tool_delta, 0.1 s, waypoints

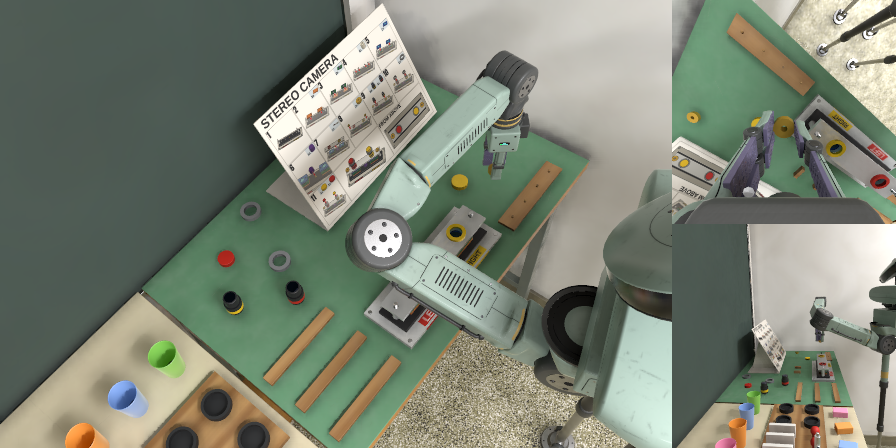R 203 1038 780, 0 100 1, -3 1 -100, 25. Base. Camera 2007, -10 84 54, 99 11 0

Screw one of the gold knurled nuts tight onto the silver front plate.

R469536489499501475491 B500500500
